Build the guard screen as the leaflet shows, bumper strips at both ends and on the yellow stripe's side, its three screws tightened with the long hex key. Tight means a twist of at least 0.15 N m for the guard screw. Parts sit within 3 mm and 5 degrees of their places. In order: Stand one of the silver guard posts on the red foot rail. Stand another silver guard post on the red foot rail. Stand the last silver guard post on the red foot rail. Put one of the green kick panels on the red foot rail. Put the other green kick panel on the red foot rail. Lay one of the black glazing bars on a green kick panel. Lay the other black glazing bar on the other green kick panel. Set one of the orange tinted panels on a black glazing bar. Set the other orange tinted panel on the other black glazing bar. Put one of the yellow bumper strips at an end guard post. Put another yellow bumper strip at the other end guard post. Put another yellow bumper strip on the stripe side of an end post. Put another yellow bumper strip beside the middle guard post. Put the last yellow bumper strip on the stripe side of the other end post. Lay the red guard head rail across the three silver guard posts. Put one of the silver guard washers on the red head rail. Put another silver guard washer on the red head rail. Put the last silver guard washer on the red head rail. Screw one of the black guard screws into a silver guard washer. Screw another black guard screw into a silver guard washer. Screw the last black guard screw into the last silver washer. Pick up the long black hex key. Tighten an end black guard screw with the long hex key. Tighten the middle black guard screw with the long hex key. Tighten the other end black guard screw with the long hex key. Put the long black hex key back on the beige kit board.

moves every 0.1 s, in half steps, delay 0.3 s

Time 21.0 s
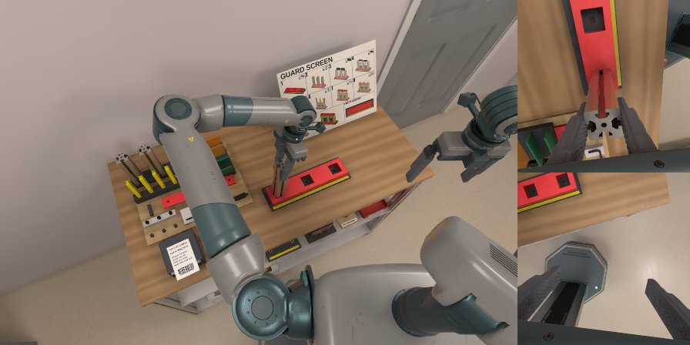C562 R604679336500600500600500499128e686630332 L506732368481596479541488409040e444640354

L492510484518500492500
L494514488512500496500e488504492
L496518492e500506500
L498518494
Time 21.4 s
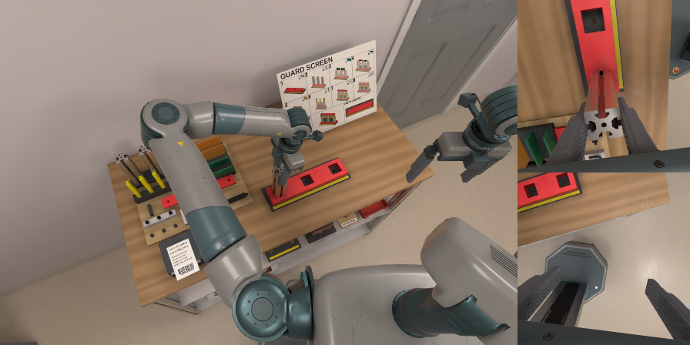C562 R604679336500600500600500499128e686630332 L505734365486599492540498408040e438639350

L498514496
L498510498
L498504498
hold
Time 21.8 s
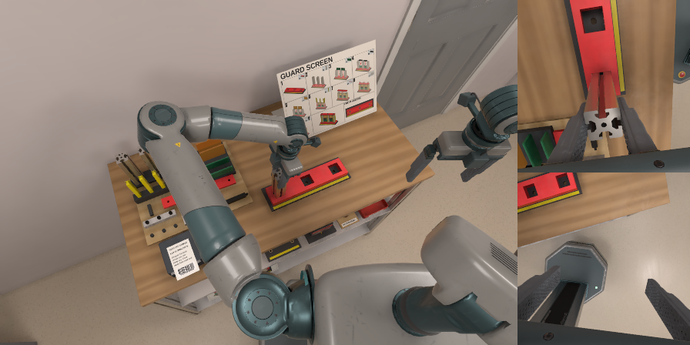C562 R604679336500600500600500499128e686630332 L504737364487599495540501409040e435640349

hold
L498504498500500500518
hold
hold
hold
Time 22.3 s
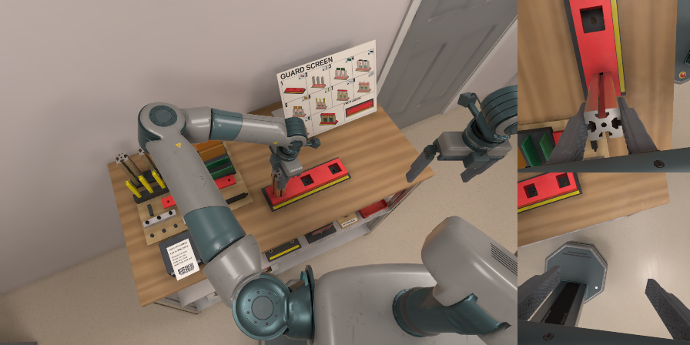C562 R604679336500600500600500499128e686630332 L504738364487599495540501409040e435641349

L500496496
L500480496
L500460498
L498424500
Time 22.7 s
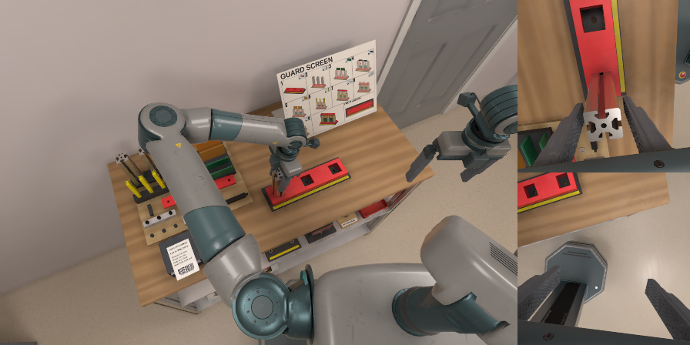C562 R604679336500600500600500499128e686630332 L504739364487599495540500409058e435642349

L494398500e488440478
L472386504e474436464
L444396508
L408428515
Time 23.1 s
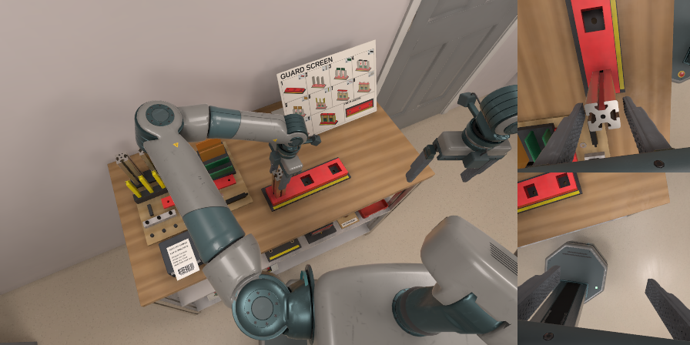C562 R604679336500600500600500499128e686630332 L504732364487599495540501409058e434638348

L384464521
L370490523e422516431
L366502525e428520430
L366504525
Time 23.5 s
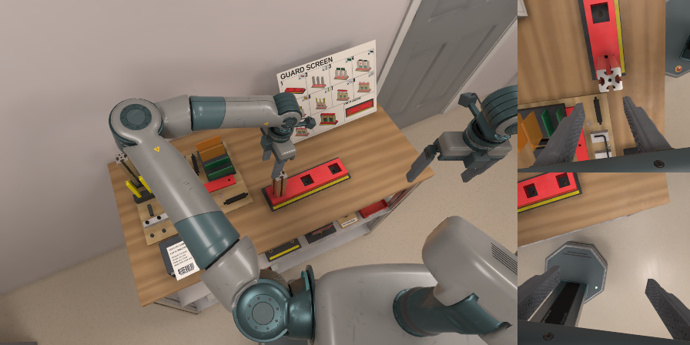C562 R604679336500600500600500499128e686630332 L496714366487599495540501408058e426629339

L368504525
L368504523
L368504523500500504500e458522446
L368504525e464518450
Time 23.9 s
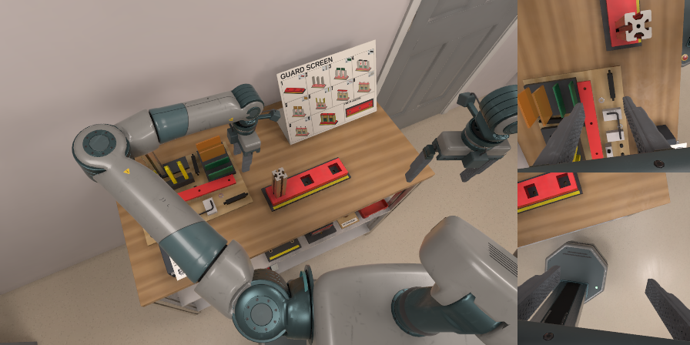C562 R603679336500600500600500499128e686630332 L472714371488599495540500409058e411632326

L368504527e470518456
L368504525e474520460
L368504525e480518468
L368504525e484516474
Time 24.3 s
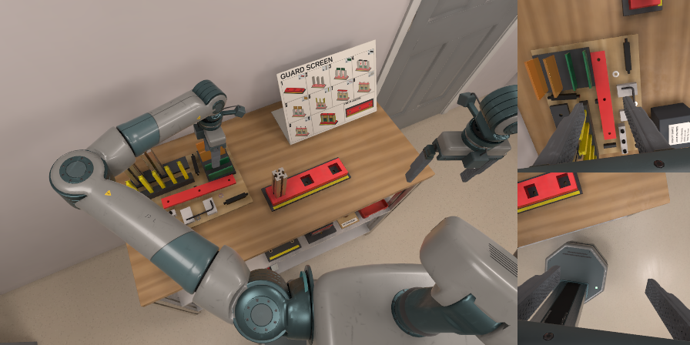C562 R603679336500600500600500499128e686630332 L448714375487599494540500409058e402637314

L370504525e490512484
L370504525
L370502527
L372502527
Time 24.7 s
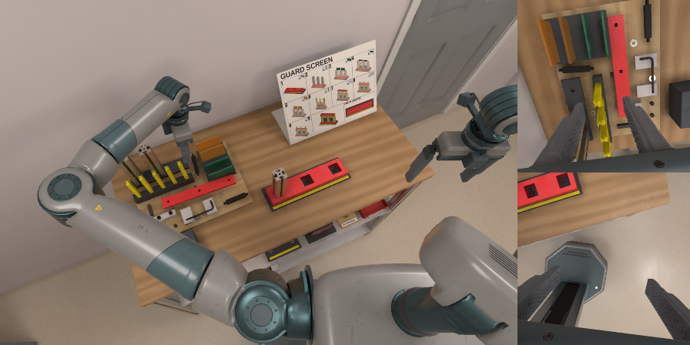C562 R603679336500600500600500499128e686630332 L424716380487599494540500409058e397640307

L380504525
L410514517
L446520510
L478516506
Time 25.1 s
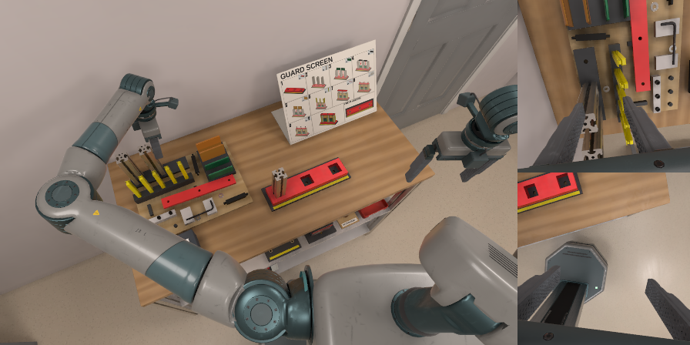C562 R603679336500600500600500499128e686630332 L400717385487599494540500409058e396643305

hold
hold
hold
hold
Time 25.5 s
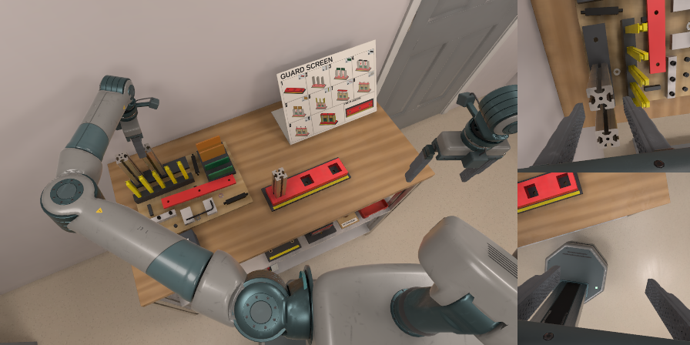C562 R603679336500600500600500499128e686630332 L387720388487599494540500409058e396645306

hold
hold
L504496498
L506496498
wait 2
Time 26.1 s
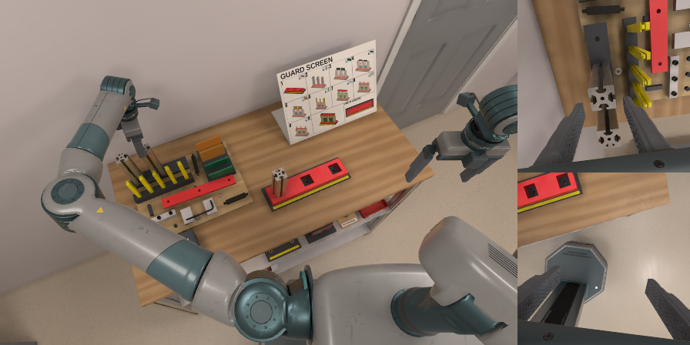C562 R603679336500600500600500499128e686630332 L387720388486599495540501409058e397645307

hold
L504508500
L504522502
L504544500e506510518
L504560498e506514518
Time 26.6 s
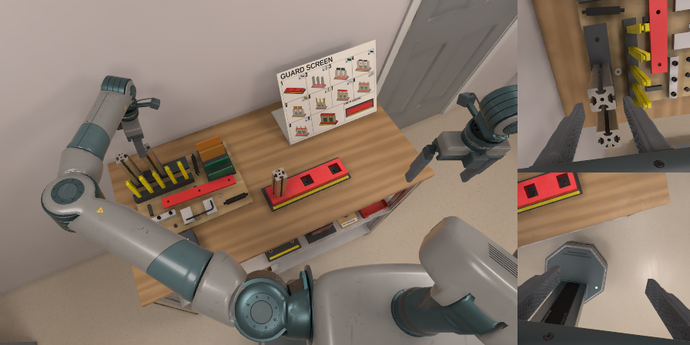C562 R603679336500600500600500499128e686630332 L387720388486599495540501409058e397645307

L502560498
L502552498
L502534498
L502518498
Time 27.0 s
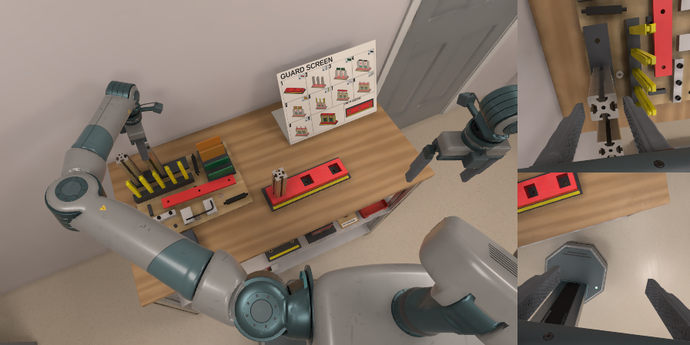C562 R603679336500600500600500499128e686630332 L388727389486599494540500409058e397646308

L502506498500500500500
hold
hold
L502496496500500500460
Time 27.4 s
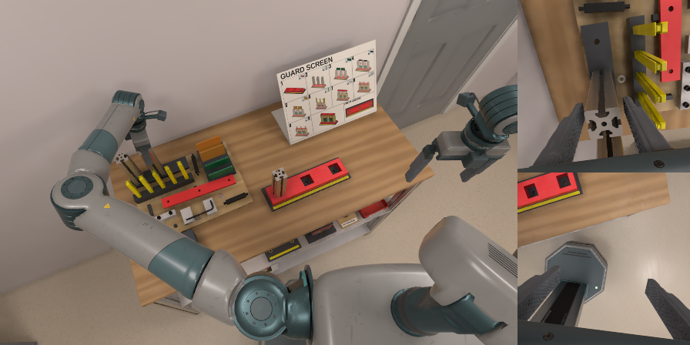C562 R603679336500600500600500499128e686630332 L388735389486599494540500409058e397649309

L502496496500500500460
L502496498500500500460
L502496498500500500490
L502494498500500500490
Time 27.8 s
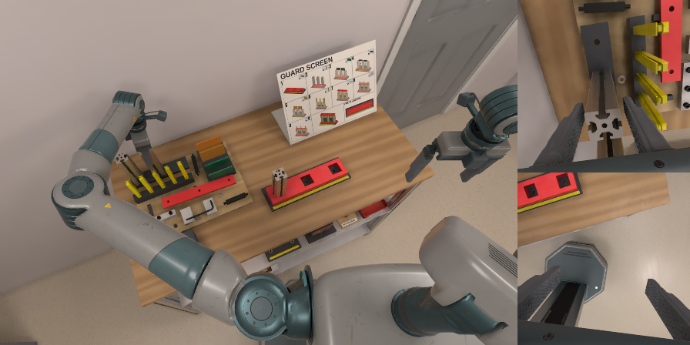C562 R603679336500600500600500499128e686630332 L388736389486599494540500409056e397649309

L502480498500500500490
L502460498
L504424498
L504392498
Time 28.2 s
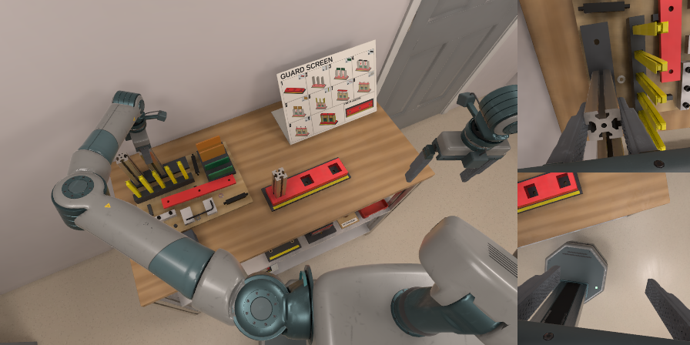C562 R603679336500600500600500499128e686630332 L388736389487599494540500409040e398649309

L506370498
L510366496e506456498
L532376496e510454504
L560390494e510458502
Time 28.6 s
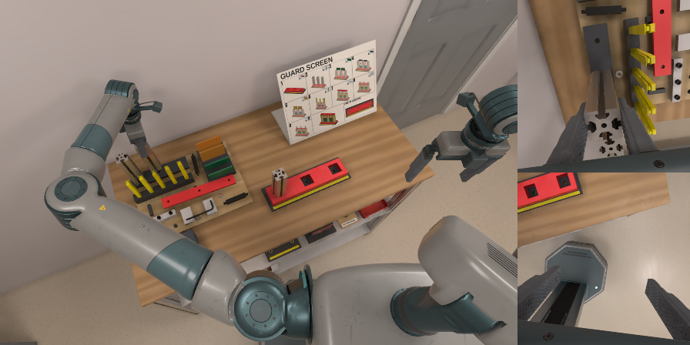C562 R603679336500600500600500499128e686630332 L387722389487599494540500409040e397646308

L594422491e510468504
L616450489e510476508
L628474487e514480518
L634484487e518480526
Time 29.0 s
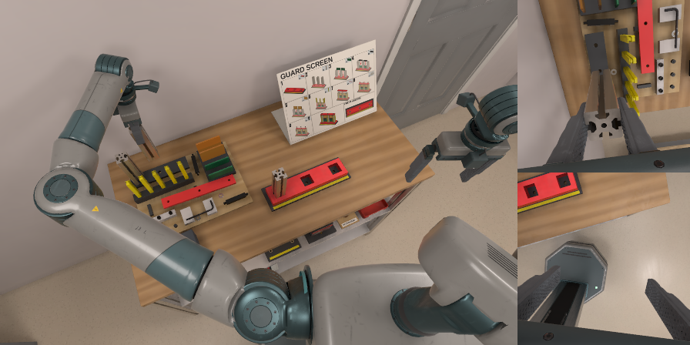C562 R603679336500600500600500499128e686630332 L394701388486599494540500409040e398638307

L634488487e520480528
L636490485e524482536
L636490485e528480540
L636490487e534476546
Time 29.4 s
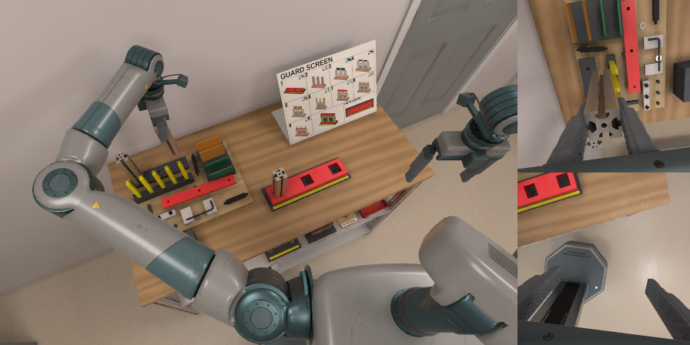C562 R603679336500600500600500499128e686630332 L416697386486599494540500408040e399634308

L636490487e540474552
L636490487e546474556
L636490485e552474560
L636490487e556472560
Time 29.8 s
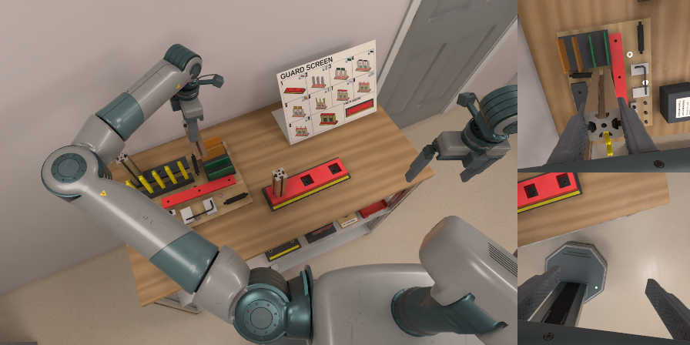C562 R603679336500600500600500499128e686630332 L440695384486599494540500409040e404630314

L636488487e562472562
L634490487e568472564
L634490485e574472564
L634490485e582472563
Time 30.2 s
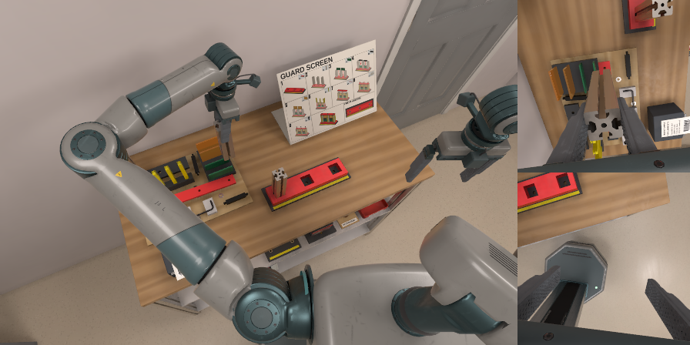C562 R603679336500600500600500499128e686630332 L464694382486599494540500409040e412625324

L632488487e586474561
L632488487e592476559
L632488487e596478557
L632490485e600480553
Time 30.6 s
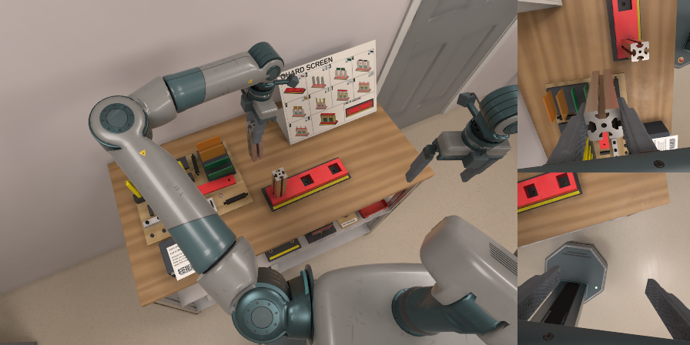C562 R604679336500600500600500499128e686630332 L488692380486599494540500409040e425619335

L632494485e604484551
L628504487e604492547
L608536489e592510545
L584572489
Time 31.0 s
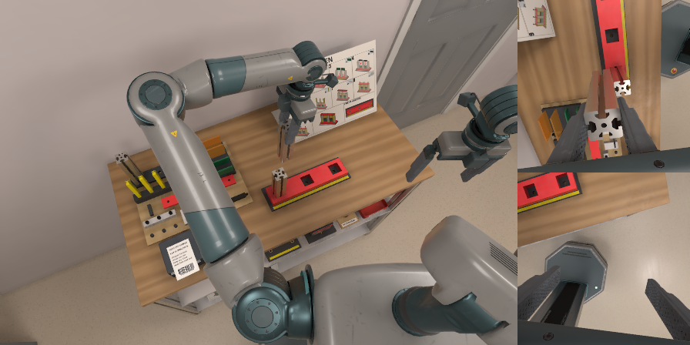C562 R604679336500600500600500499128e686630332 L512691378486599494541500409040e442615345

L548602494
L520618496
L500624498
L494620496
